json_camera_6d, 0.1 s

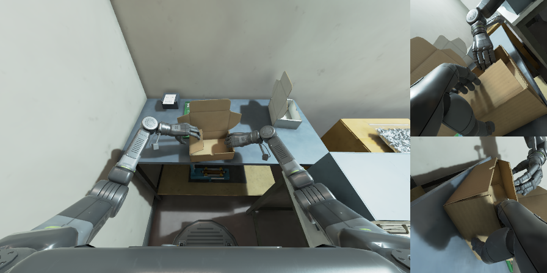R 147 49 790, -26 18 95, -96 6 -27, 4, tips 15 41 121, 22 60 124, 4 60 124, -12 60 122, -28 62 109. L -74 20 724, 40 46 79, -90 33 27, 68, tips 15 -6 124, 21 -91 125, 4 -88 125, -13 -88 122, -27 -90 109. Base. Head 0 50. Camera 664, 0 -64 -77
{"right": {"position": [0.147, 0.049, 0.790], "rotation": [0.103, 0.982, -0.161, -0.961, 0.056, -0.272], "gripper": 0.004, "thumb": [0.015, 0.041, 0.121], "index": [0.022, 0.060, 0.124], "middle": [0.004, 0.060, 0.124], "ring": [-0.012, 0.060, 0.122], "little": [-0.028, 0.062, 0.109]}, "left": {"position": [-0.074, 0.020, 0.724], "rotation": [0.140, 0.827, -0.545, -0.905, 0.330, 0.269], "gripper": 0.068, "thumb": [0.015, -0.006, 0.124], "index": [0.021, -0.091, 0.125], "middle": [0.004, -0.088, 0.125], "ring": [-0.013, -0.088, 0.122], "little": [-0.027, -0.090, 0.109]}, "base": [0.000, 0.000, 0.000], "head": [0.000, 0.872]}

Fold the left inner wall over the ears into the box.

{"right": {"position": [0.146, 0.052, 0.792], "rotation": [0.098, 0.981, -0.168, -0.960, 0.048, -0.276], "gripper": 0.000, "thumb": [0.017, 0.062, 0.112], "index": [0.021, 0.046, 0.118], "middle": [0.004, 0.056, 0.123], "ring": [-0.012, 0.055, 0.120], "little": [-0.028, 0.059, 0.109]}, "left": {"position": [-0.061, 0.029, 0.734], "rotation": [0.141, 0.825, -0.547, -0.914, 0.320, 0.248], "gripper": 0.070, "thumb": [0.015, -0.006, 0.124], "index": [0.022, -0.093, 0.125], "middle": [0.004, -0.088, 0.125], "ring": [-0.013, -0.089, 0.122], "little": [-0.027, -0.091, 0.109]}, "base": [0.000, 0.000, 0.000], "head": [0.000, 0.872]}
